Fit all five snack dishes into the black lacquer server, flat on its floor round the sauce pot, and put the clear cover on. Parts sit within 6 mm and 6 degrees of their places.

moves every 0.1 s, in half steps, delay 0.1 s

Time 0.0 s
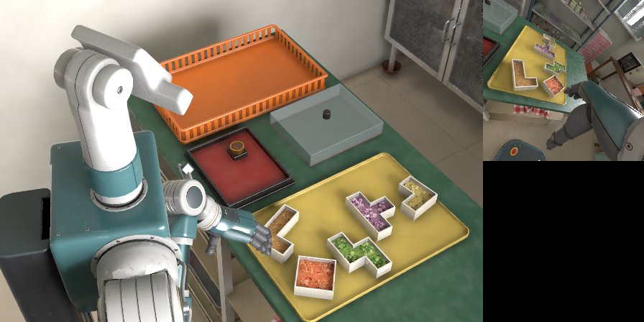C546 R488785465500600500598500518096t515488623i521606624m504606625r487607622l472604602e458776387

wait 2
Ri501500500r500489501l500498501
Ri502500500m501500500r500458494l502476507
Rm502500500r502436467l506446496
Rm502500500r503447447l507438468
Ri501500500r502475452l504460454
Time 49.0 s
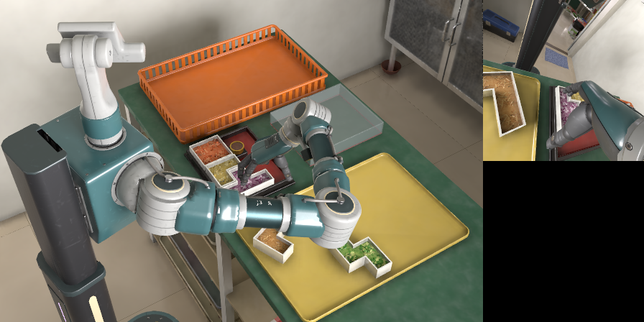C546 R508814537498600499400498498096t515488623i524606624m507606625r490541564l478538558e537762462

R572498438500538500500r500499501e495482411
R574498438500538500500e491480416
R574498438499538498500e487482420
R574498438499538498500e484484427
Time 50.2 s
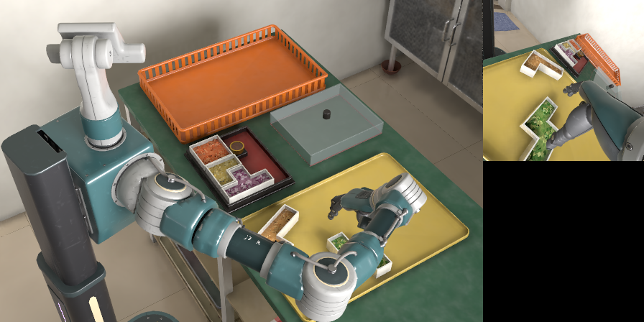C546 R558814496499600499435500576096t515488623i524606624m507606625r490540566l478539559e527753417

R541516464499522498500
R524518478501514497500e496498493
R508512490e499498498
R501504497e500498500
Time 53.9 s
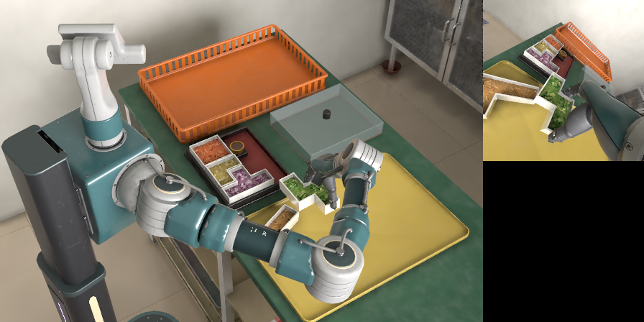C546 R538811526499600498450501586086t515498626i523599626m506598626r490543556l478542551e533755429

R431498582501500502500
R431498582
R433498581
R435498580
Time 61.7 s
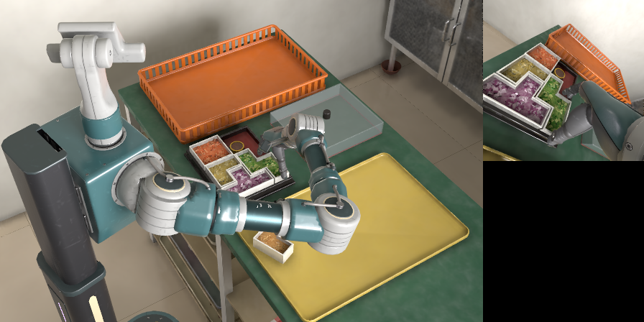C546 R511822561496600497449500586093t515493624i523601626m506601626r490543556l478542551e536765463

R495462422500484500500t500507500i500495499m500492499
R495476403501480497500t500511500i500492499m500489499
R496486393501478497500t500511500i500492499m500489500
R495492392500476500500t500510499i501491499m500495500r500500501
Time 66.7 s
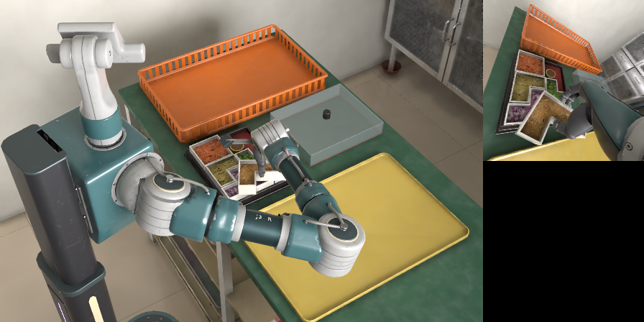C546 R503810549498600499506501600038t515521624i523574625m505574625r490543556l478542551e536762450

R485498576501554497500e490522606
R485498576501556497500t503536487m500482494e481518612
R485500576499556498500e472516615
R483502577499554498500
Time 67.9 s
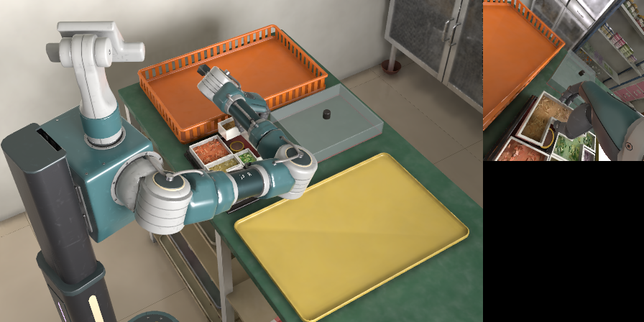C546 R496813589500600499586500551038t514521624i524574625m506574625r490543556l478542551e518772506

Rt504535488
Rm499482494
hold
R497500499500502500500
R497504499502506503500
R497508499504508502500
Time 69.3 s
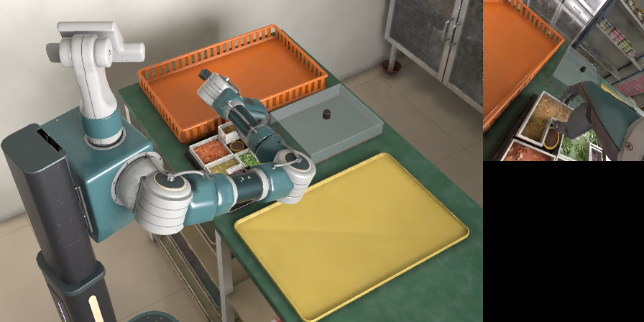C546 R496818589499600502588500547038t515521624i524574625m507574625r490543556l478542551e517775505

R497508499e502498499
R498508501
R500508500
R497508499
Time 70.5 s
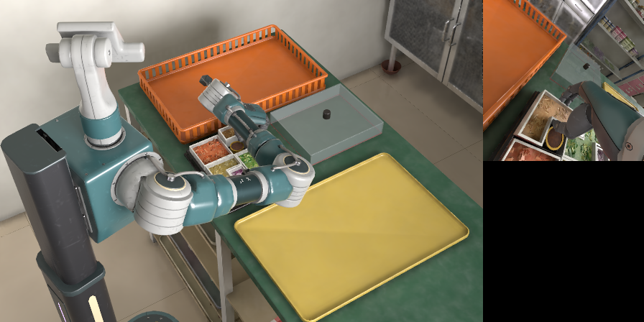C546 R496823589498600502588501547038t515521624i524574625m507574625r490543556l478542551e517777504

hold
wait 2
R498498497500498500500
R500498496497496499500
R498498497495496496500
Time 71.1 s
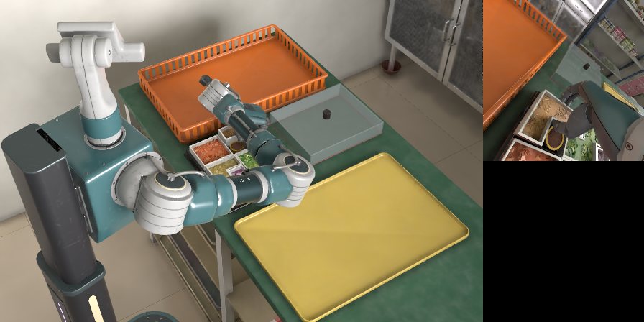C546 R496823589498600502588501548038t516521624i524574625m506574625r490543556l478542551e517777504

R497500499492498495500t504536487i498481496
R497500502492500495500
R497500502492500495500
R497504502495500496500
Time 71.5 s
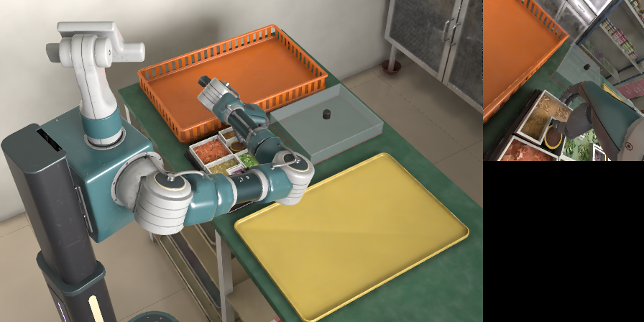C546 R496823588501600497587501550038t516521624i524574625m505574625r490543556l478542551e516776506

R498506501
R499498498500500500500t503535488i498481495
hold
hold
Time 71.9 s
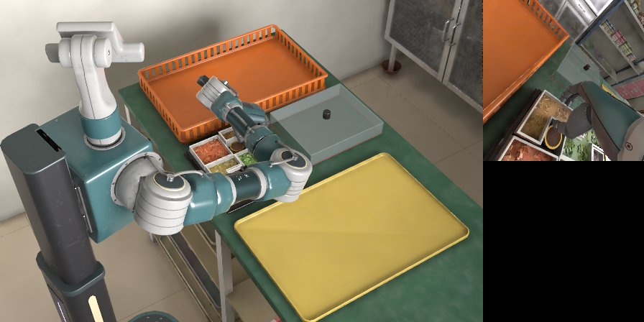C546 R496823589502600495587501550038t516521624i524574625m505574625r490543556l478542551e516775507

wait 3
R497500499t501525493i499487497m500488496
Rt500507499i500496499m500496499
Rt500499500i500501500m500501500
Rt500499500i500501500m500501500
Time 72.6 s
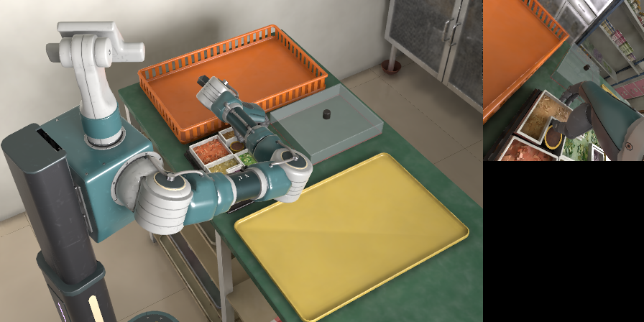C546 R496823589502600495587501550040t516520624i524575625m506574625r490543556l478542551e516776507

Rt500498500i500502500m500502500
Rt500498500i500502500m500502500
Rt500492500i500506500m500506500r500499502l500499501
Rt499490500i500506500m500506500r500498504l501498503
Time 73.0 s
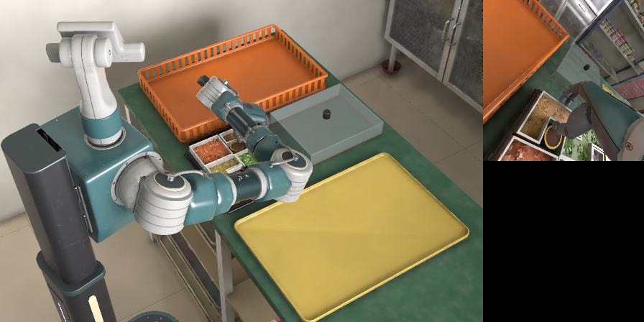C546 R496823588502600495587501550044t516518624i524577625m506577626r490543556l478542551e516776507

Rt499491500i500503500m500503500r500499503l501498506
Rt499494500r500499506l500500504
Rt499500500l500499503
Rt499503500m501500500r500500504l500500502
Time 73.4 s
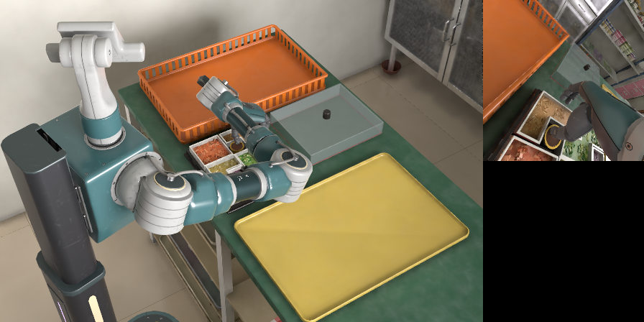C546 R496823588502600495587501550058t515508624i524582625m506581626r490541561l478540556e516776507

Rt500504500r500500502
Rr500500502l501500502
R500492500t500503500
R503478501
R521466508502498499500t500505500i500495500m500495500r500499501l500499501
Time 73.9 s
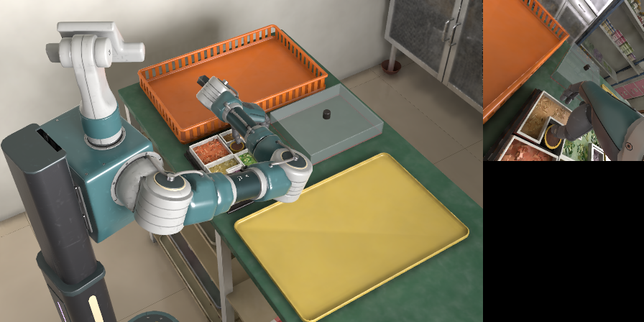C546 R496822589502600495587501550054t515512624i524582625m507581626r490541565l479540558e516775507

R549460516503496501500t500505500
R576462525503492501500i500495500m500494500l500500501
R592468532503490501500t500504500i500495500m500495500e523466488
R601474535503490501500t500500499i500499500m500499500e520468490
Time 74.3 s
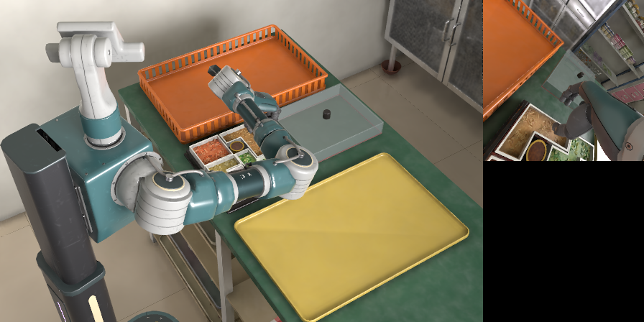C546 R506815592502600496585501553045t515517625i524577625m507576626r490540566l479539559e519771505

R604480536503490501500t500510498i499495499m500495498r500500499l500500499e515474493
R604484536503490501500t500501500i500498500m500499500r500501500l501500500e508476502
R604486536503490501500t500507500i500496500m500495499l500500499
R598490535503490501500t501516497i499491499m499491498r500501498l500500498
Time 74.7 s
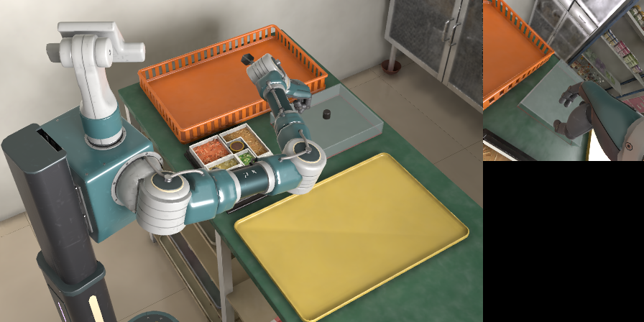C546 R528811600501600497581501559034t515523623i523572625m507572625r490540565l479539559e523764504

R589496531504492500500t500499500i500501500m500501500r500500501l500500501
R568504525504494500500m500504501r500499501l500500501
R544516517
R523516509502498499500t500495501
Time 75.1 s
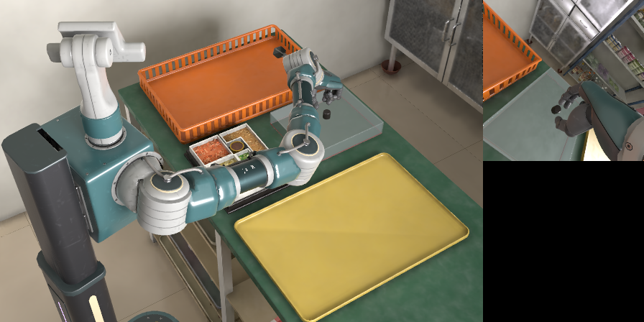C546 R548810606499600499577501564030t515526623i523571625m506570625r490540566l479539559e521762507

hold
hold
R497500499502500499500
R497500499
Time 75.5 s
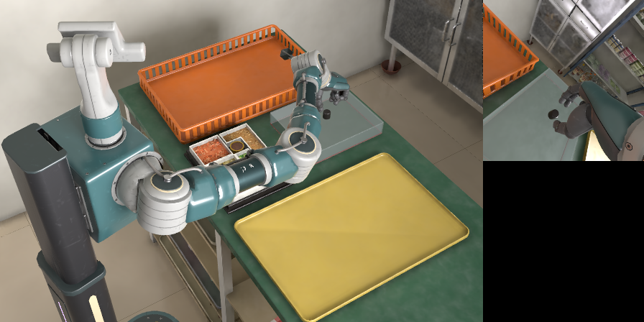C546 R551812607500600499576501564037t515521624i523573625m506573625r490540566l478539560e520762509

hold
R497504499
R496516500
R496526500497500499500
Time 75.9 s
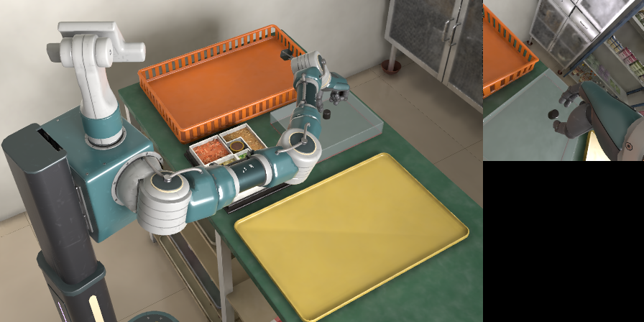C546 R551813607500600500576500565037t515521624i523573625m506573625r490540566l478539560e520762508

R497532499
R497528499500500500500t500502500m500499500
R497522499t500507499i500498500m500497499r500500499l501500499
R497512499t500503500m500498500l501500500
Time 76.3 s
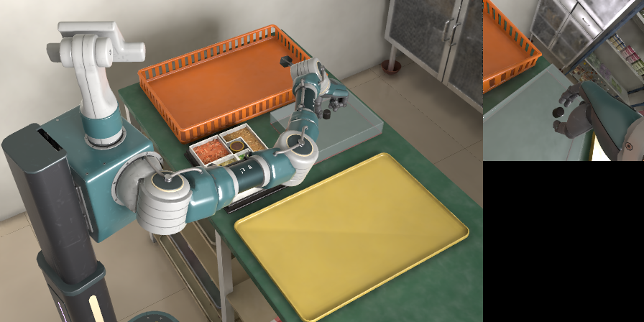C546 R551819607500600499576501565037t515521624i523573625m506573625r490540566l478539560e518765509

R496506500t500507500i500493500m500493500
R496502500t500510500i500489500m500489500
Rt500510500i500489500m500488500
Rt500502500i500496500m500498500
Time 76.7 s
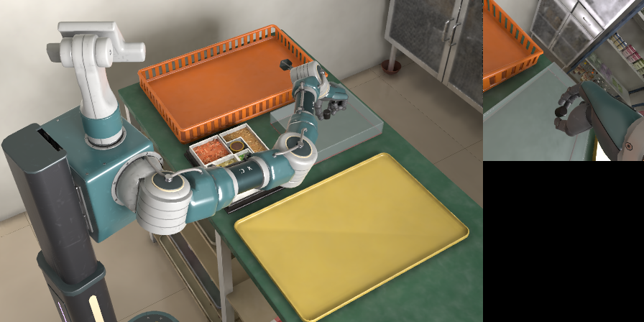C546 R551821608500600499576501565022t515529624i524567625m506566625r490540566l479539559e518766509

Rt500503498i500500499m500499498l500500499
Rt501510496i499498498m499497497r500500497l500500497
Rt501511496m500495497
Rt501507498m500497499r500500497
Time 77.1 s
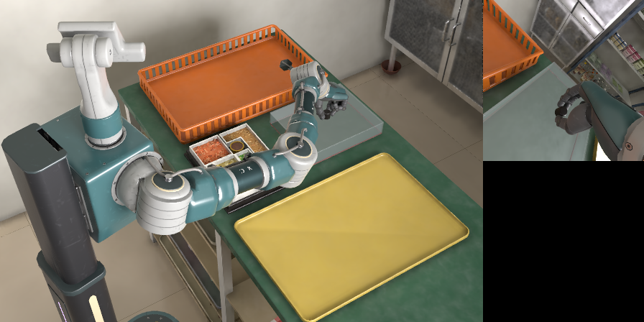C546 R551822607500600499576501565016t515532624i524563625m506563624r490540565l479539559e518766509

Rt501507498i500496499m500496499r500500497l501501498
Rl501501498
Rr500500497l501501498
R497496499t500507498r500500497l500500498
R497494499
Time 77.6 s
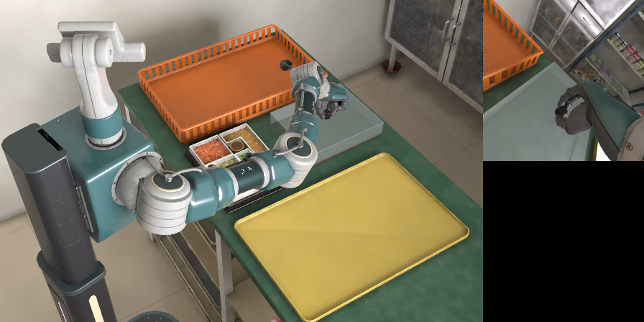C546 R551822607500600499576501565015t515533623i524563625m506563625r490540561l479540555e518766509

Rr500501497l500500498
hold
hold
R497480499m500495498r499501499l500501499
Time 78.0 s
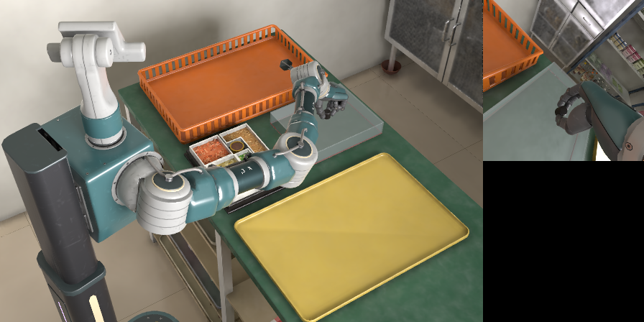C546 R551821607500600499576501565015t515533623i524563625m506563625r491540557l479540553e518766509

R496462498
R493438497500498500500t500508498r499501499l500501499e512468497
R487420494500492500500t501510497i499496499m500494498r500502499l500501499
R472412482500482500500t501512497i499495499
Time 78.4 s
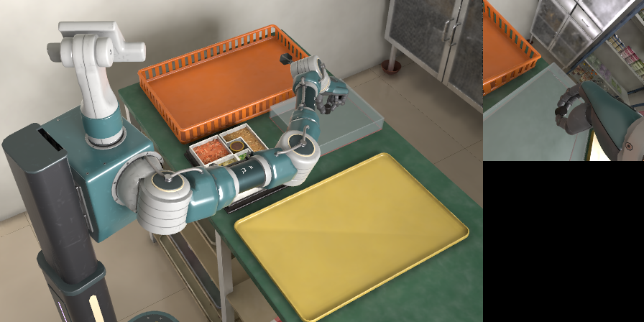C546 R551814607499600499576501565015t515533623i524562625m506563625r490541557l478541552e520763508

R456418471500472500500m500493498
R448438467499466498500t501512496i499494498
R445458466500462500500t500513496i499493498m499492497
R443474467500460500500e522498457
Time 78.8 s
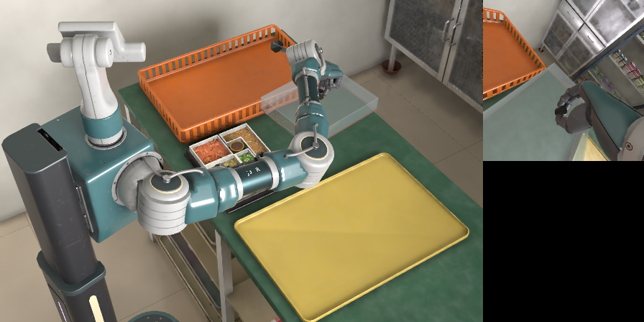C546 R543798602500600500563500578014t516534624i524563625m507563625r490543556l478542551e526758500

R442484466500460500500e520498461
R442490466500462500500
R442496466500462500500
R443498467501462502500
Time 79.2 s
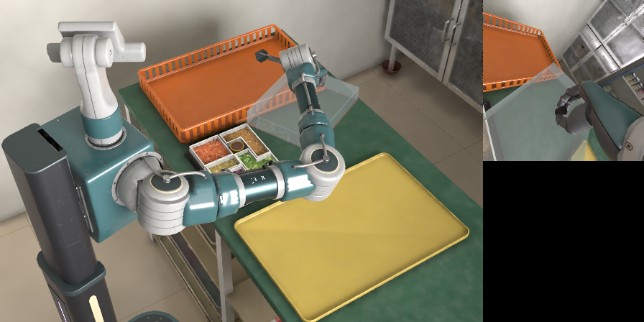C546 R532794595501600500538499593013t515533624i524562625m506562625r490543556l478542551e531758491

R443498467499462503500
R445498466498462501500
R445498466500462500500
R445498466500462500500
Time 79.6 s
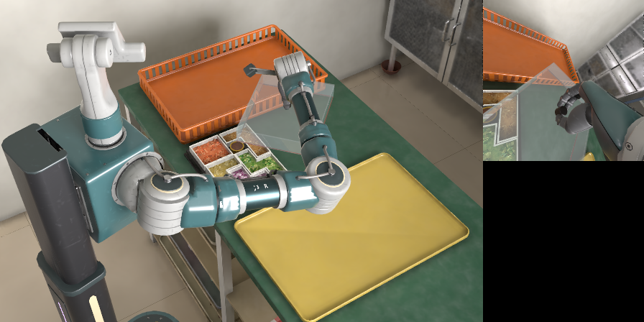C546 R520794588500600500510500599013t515533624i524562625m506562625r490543556l478542551e533760484

R445498466500462500500
R443500467501462502500e504504481
R442500466501462502500e504504483
R444502465500462500500e501506487
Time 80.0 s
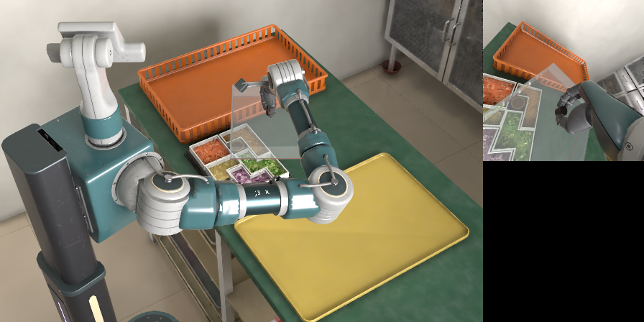C546 R508794581500600501481499598013t515533624i524562625m506562625r490543556l478542551e534762479

R445508466498462501500e500512488
R446514468498462501500e499512491
R446520468500464500500
R450532470500466500500
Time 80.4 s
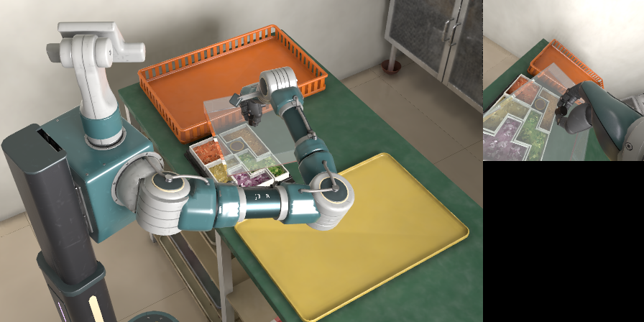C546 R497796573499600501454499589013t515533624i524562625m506562625r490543556l478542551e534764476

R457542473501472502500
R470544483499482503500
R486536493498492501500
R494518499500498500500
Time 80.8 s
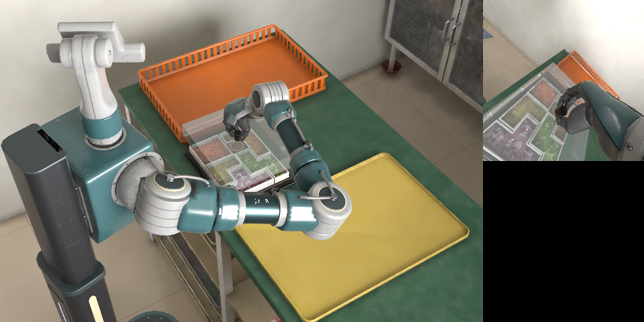C546 R488804568498600501437498578013t515533624i524562625m506562625r490543556l478542551e533769475

hold
R497498499
hold
Rt502513496i498493498m500491496
